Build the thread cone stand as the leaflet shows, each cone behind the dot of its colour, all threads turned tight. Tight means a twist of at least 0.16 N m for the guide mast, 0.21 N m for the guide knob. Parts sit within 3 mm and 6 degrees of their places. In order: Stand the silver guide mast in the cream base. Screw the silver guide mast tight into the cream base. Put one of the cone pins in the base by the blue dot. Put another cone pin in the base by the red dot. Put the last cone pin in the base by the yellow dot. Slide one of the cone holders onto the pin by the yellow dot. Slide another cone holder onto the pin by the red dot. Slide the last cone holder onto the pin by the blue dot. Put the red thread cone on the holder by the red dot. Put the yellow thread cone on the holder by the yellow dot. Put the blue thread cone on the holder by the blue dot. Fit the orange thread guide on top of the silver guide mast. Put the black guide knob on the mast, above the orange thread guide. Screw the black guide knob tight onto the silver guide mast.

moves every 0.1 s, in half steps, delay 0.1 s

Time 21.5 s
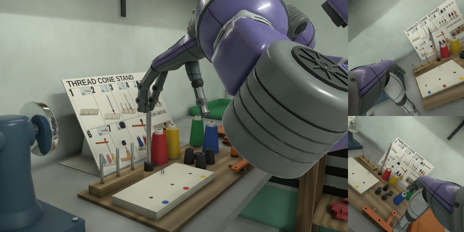C512 R555530482500600500410500544096t515488623i521606624m504606625r487607622e615514528 L501529396500600500589500455096t515512623i521394624m504394625r488393622e525513317

hold
Lm500502500
Li498500500m500519499r500511501
Li496500500m500544485r500542494
Li495500500m501554462r502563467
Lm502539457r503549448
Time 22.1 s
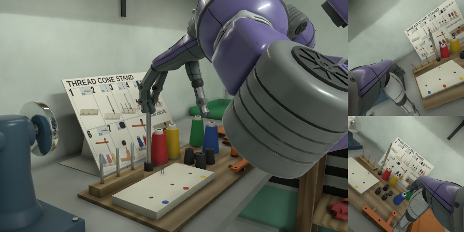C512 R555530482500600500410500544096t515488623i521606624m504606625r487607622e615514528 L501529396500600500589500455085t515512623i518395624m504430616r487425619e525513317

Li498500500m502516471r502521457
Lr501502478
Lm500501494r500499492
Lm500500495
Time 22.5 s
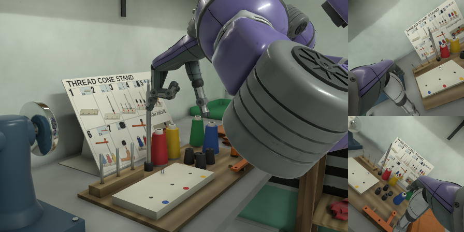C512 R555530482500600500410500544096t515488623i521606624m504606625r487607622e615514528 L501529396500600500589500455072t515512623i515395624m506457579r490460568e525513317

hold
Ri501500500r500489501
Ri502500500m501500500r500458494
Rm502500500r502437467
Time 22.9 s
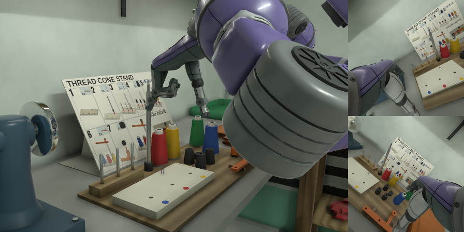C512 R555530482500600500410500544096t515488623i522605624m504606625r487598623e615514528 L501529396500600500589500455072t515512623i515394624m506456574r490460566e525513317

Rm502500500r503451448
Ri501500500r502480459
Rr501497481
Rr500499493
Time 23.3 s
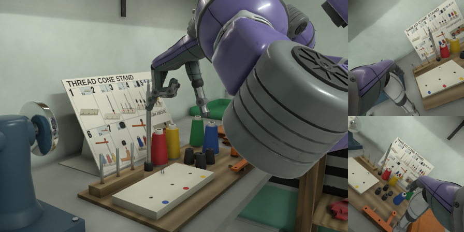C512 R555530482500600500410500544096t515488623i523605624m506606625r490540572e615514528 L501529396500600500589500455072t515512623i515394624m506456574r490460566e525513317

Rr500500495
R500496500 L500494500
R500482500r500501498e492498497 L500482500e495500509
R502466499e487490495 L502466499e493494512
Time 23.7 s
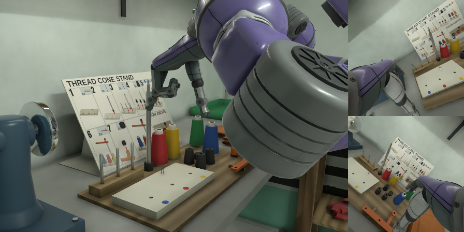C512 R555530482500600500410500544096t515488623i524605624m506606625r490540567e614514528 L501528396500600500589500455072t515512623i515394624m506456574r490460566e525513318

R500454500501500502500e488478493 L500454500e492484515
R500446500e486468494 L500446500e492476520
R500444500e488464493 L500444500501500502500e493474517
R502452499e490466494 L500452500e495474513
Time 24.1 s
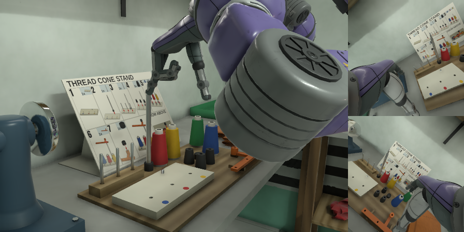C512 R555519482499600500410499544096t515488623i524605624m506606625r490540566e612508526 L501517396500600500589500455072t515512623i515394624m506456574r490460566e523509321

R500464500e496472495 L500464500e500476509
R500462500e497470495 L500462500e498472510
R500460500e497468495 L500460500e500470509
R500458500e497466495 L500458500e500468509
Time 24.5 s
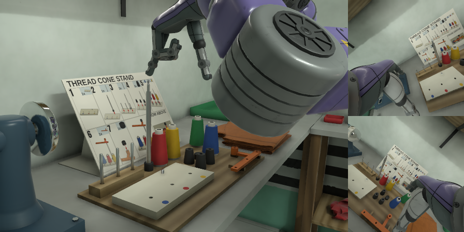C512 R555511482499600500410499544096t515488623i524605624m506606625r490540566e611502525 L501509396499600501589501455072t515512623i515394624m506456574r490460566e523503323

R500464500e499470494 L500464500e500472509
R500464500e499470494 L500464500e502472508
R498472501e506472495 L498472501e503476505
R498488501499500498500e507482496 L498488501499500498500e503490505
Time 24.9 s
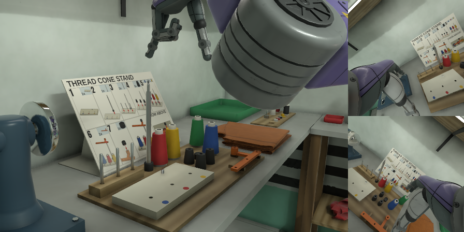C512 R555503482499600500410499544096t515488623i524605624m506606625r490540566e611496524 L501501396499600501589501455072t515512623i515394624m506456574r490460566e523498325

Le501502506
hold
L500500500
hold
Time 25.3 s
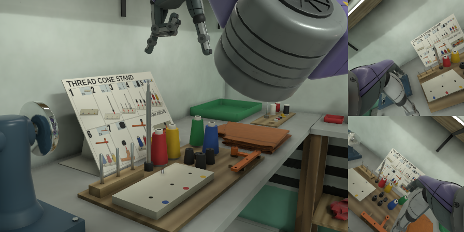C512 R555503482500600500410500544096t515488623i524605624m506606625r490540566e612495524 L501501396500600500589500455072t515512623i515394624m506456574r490460566e523498325

hold
L501498502
L501498506498504501500
L503500514498508501500e498486501
L505500524498512501500e497480499
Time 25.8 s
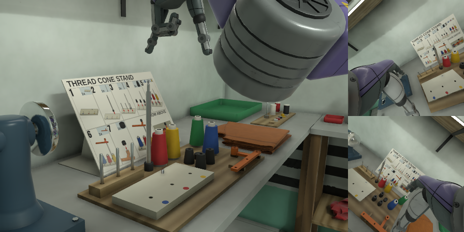C512 R555502482500600500410500544096t515488623i524605624m506606625r490540566e612495524 L501501397500600499589500454072t515512623i515394624m506456574r490460566e523497326

L507500532498516501500e497472499
L508500539497522504500e497466504
L509502540497524504500e499460503
L509504542496524502500e500454500
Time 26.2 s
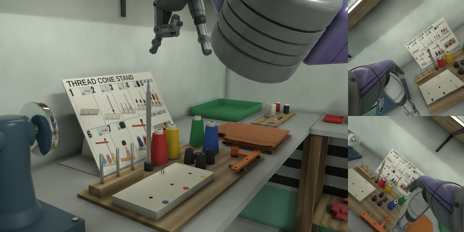C512 R555502482500600500410500544096t515488623i524605624m506606625r490540566e612495524 L502501404498600497582500443072t515512623i515394624m506456574r490460566e522490326

L508508539497522499500e502454499
L506508535498522501500e505450497
Re500498500 L503512530500522500500e510452493
L502510523500520500500e514450491
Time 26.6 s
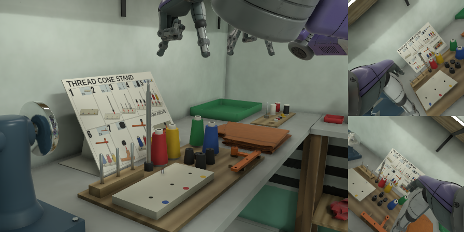C512 R555502482500600500410500544096t515488623i524605624m506606625r490540566e612494524 L504502412497600495572499431072t515512623i515394624m506456574r490460566e523480326

L497512517501514497500e515454486
L493508512504512498500e517454489
L490510507504508498500e518460487
L490506503504506498500e516468488
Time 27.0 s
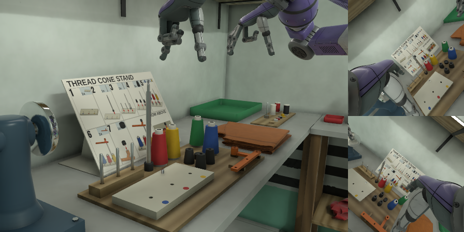C512 R555502482500600500410500544096t515488623i524605624m506606625r490540566e612494524 L503505415498600496564499423072t515512623i515394624m506456574r490460566e526471324

L488506499504504498500e516470488
L488504497504502500500e514478489
L489502496504500500500e513482489
L491502495504500498500e510488493
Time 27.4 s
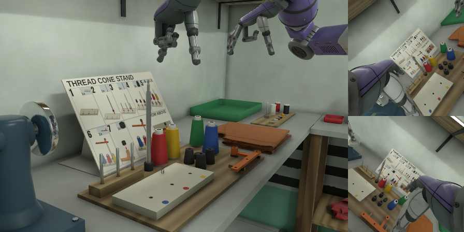C512 R555502482500600500410500544096t515488623i524605624m506606625r490540566e612494524 L500506415499600499563500422072t515512623i515394624m506456574r490460566e529466322

Le506492495
hold
hold
hold
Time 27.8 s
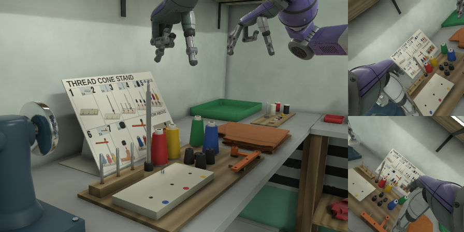C512 R555502482500600500410500544096t515488623i524605624m506606625r490540566e612494524 L500506415499600501563501422072t515512623i515394624m506456574r490460566e530465321

R496502497502498499500
R492502493501492497500e497490499
R486502489503486496500e503476501
R482502486505482496500e509466505
R478506486504478494500e510458502 L500500500
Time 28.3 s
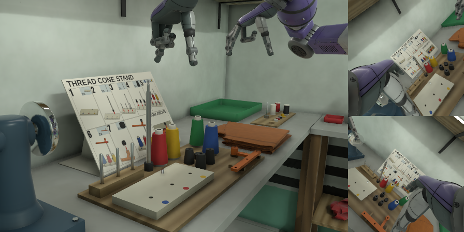C512 R553503480502600501407501538096t515488623i524605624m506606625r490540566e612490524 L500506415499600500563501422072t515512623i515394624m506456574r490460566e530465321

R474508488503476492500e512456503
R473510491503474492500e517452503
R474510497502474495500e523450502
R473510504499478498500e529452499 Le500500500
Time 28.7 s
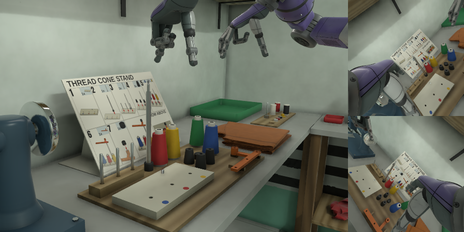C512 R548505478507600505403506522096t515488623i524605624m506606625r490540566e615481524 L500506415499600500563501422072t515512623i515394624m506456574r490460566e530466321

R473510513497480499500e533452499
R476510519496484502500e532458498
R477504527495486504500e536458496
R477502531495490504500e537462498
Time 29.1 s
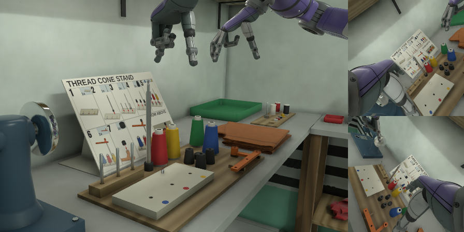C512 R543507481507600504401507508096t515488623i524605624m506606625r490540566e622471524 L500506415499600500563501422072t515512623i515394624m506456574r490460566e530465321

R481502534496492506500e531470496
R484500532497494508500e530478497
R488498530495498509500e528484498
R491496527497500508500e521488498
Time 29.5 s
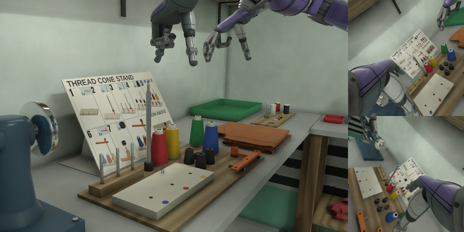C512 R539507488502600502400502503096t515488623i524605624m506606625r490540566e628466523 L500506415499600500563501422072t515512623i515394624m506456574r490460566e530466321

R494498519498500505500e514490497
hold
R499500503
hold
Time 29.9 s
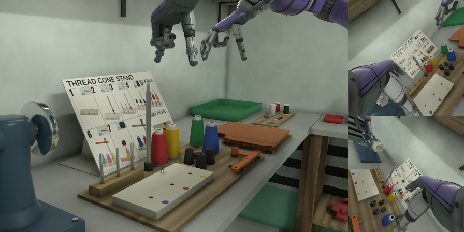C512 R537506491499600500400499503096t515488623i524605624m506606625r490540566e630465523 L500506415499600500563501422072t515512623i515394624m506456574r490460566e530466321

hold
hold
B505505492
B513512478
B522520463
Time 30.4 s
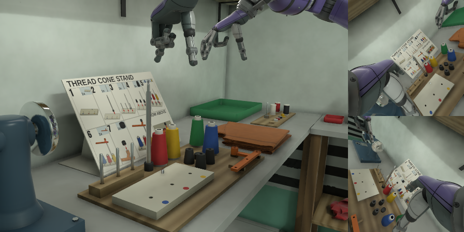C512 R538506492499600500400499504096t515488623i524605624m506606625r490540566e630465522 L499506416499600500562501421072t515512623i515394624m506456574r490460566e525466323

B526524456
B525523458
B519518468
B508508485
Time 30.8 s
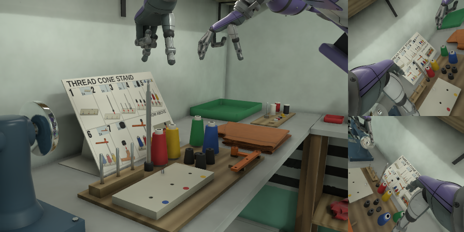C512 R535506498499600501401499516096t515488623i524605624m506606625r490540566e631465518 L488506427500600501552501415072t515512623i515394624m506456574r490460566e504466332

hold
hold
hold
hold
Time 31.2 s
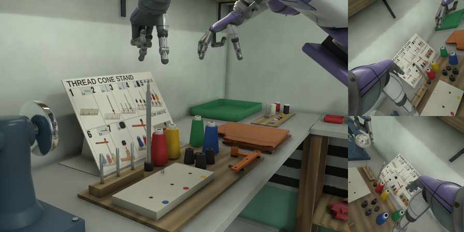C512 R536506499499600501401499517096t515488623i524605624m506606625r490540566e632465517 L488506429499600501551501414072t515512623i515394624m506456574r490460566e504466332

hold
hold
hold
R487502491t500505501i500491501m500494500 L490512498500502500500
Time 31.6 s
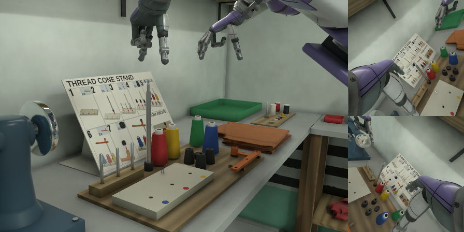C512 R536506499499600501401499517096t515488623i524605624m506606625r490540566e632465517 L487506429499600501551501414072t515512623i515394624m506456574r490460566e504466332

R469506482500498500500t500511501i500486501m500489500e464504504 L477526493500506500500e493530495
R442514464t500511501i500487500m500488500 L456550488500510500500
R423518451500496500500t500512500i500489500m500488500 L443568483500512500500
R408520440t500512500i500488500m500488500 L431582482500516500500
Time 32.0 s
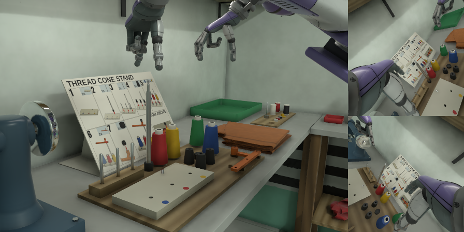C512 R528508494499600500401499516078t515499624i524590625m506594625r490540566e619464517 L482513427499600500546501411072t515512623i515394624m506456574r490460566e502473331

R406520439500496500500t500512500i500488500m500488500e394482474 L429584481500516500500
R404522435500496500500t500512500i500488500m500488500e393486468 L428588480500518500500
R405522437500494500500t500511500i500488500m500488500e397492461 L430584479500516500500
R402520436t500510500i500495500m500488500e396500455 L431580482500516500500
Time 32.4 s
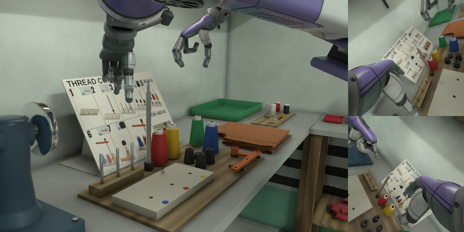C512 R509512481500600500401500513047t515514624i524575625m506578625r490540566e598461511 L467530423500600500536500407072t515512623i515394624m506456574r490460566e501480331

R404522440500496500500t500510500i500495500m500495500e400508451 L438574483500514500500
R408518443499496503500t500503500i500497500m500495500e410510448 L454554489499512503500
R418518446499496503500t500503500 L472534493
R440514460t500503499i500498499m500497499 L488514497
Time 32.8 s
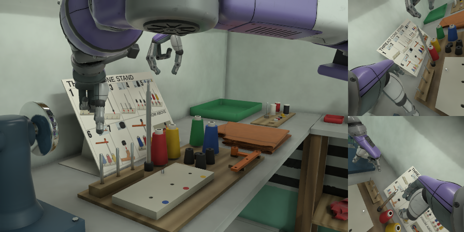C512 R489516469500600500400500509030t515523624i524568625m506569625r490540566e579463500 L456543420500600500527500404072t515512623i515394624m506456574r490460566e499485334

R462508476501498502500t501515496i499492498m500493497r500500498 L496504497500500500500
R482502491t500501500i500499500m500499500r500500501 L500498500
R495500498t501507498i500497499m500496499r500500499
Rt499494502i501504501m500503502r500500501
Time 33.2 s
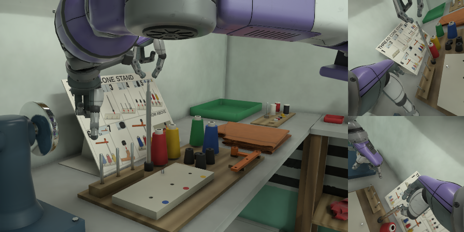C512 R482518464500600500400500508019t515531623i523564625m506565624r490540566e574465497 L455545420500600500527500404072t515512623i515394624m506456574r490460566e499486334

Rm500503501
hold
hold
hold
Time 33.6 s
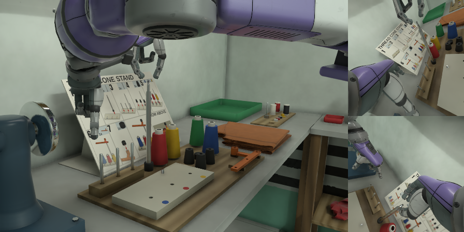C512 R482518464500600500400500508026t515526624i524567625m506567625r490540566e574465497 L455544420500600500527500404072t515512623i515394624m506456574r490460566e499486334

R500504500 Lt500495501i500505501
R502508499 Lt500489502i500511502
R503520501 Lt500488501i500512501
R503532501 Lt500488500i500513500
R503546501 Lt500490500i500511500
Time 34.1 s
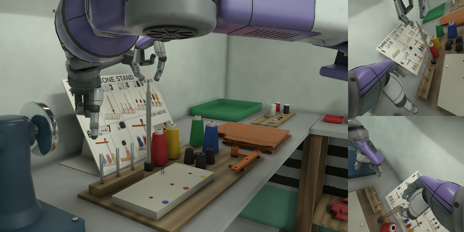C512 R483522464500600500400500508026t515526624i524567625m506567625r490540566e574467497 L455544420500600500527500404051t515498625i515409625m506456574r490460566e499486334

R502552499e495518503 Lt500489500i500512500
R500550500e494516501 Lt500488500i500512500
R500542500 Lt500490500i500512500
R500526500 Lt500491500i500512500
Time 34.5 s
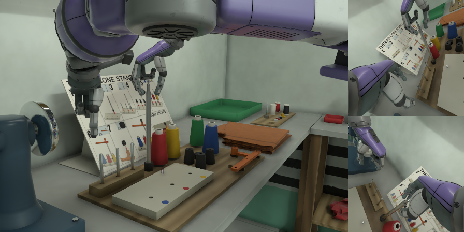C512 R483530464500600500400500508026t515526624i524567625m506567625r490540566e573469498 L455544420500600500527500404032t515486625i515423625m506456574r490460566e499485334

R500516500 Lt500491500i500511500
Lt500491500i500505500
Lt500500499
Rt500504500i500498500m500497500 Lt500496499i500507499m500500499r500500499
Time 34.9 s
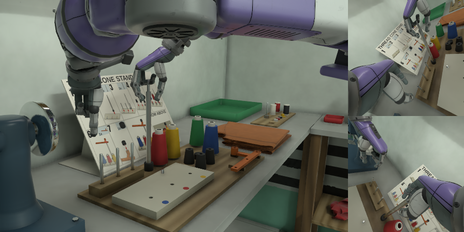C512 R483533464500600500400500508026t515526624i524567625m506567625r490540566e573471498 L455544420500600500527500404016t515476625i515434626m506457574r490460566e499485335

Rt500506500i500495500m500495500 Lt500498500i500502500m499500500r500501500
Rt500506500m500495500 Lt500496500m500500501r500500501
Rt500505500i500495500m500495500 Lt500496500m500500501r500500501
Rt500505500i500495500m500495500 Lt500496499i500504499m500500499r500500499
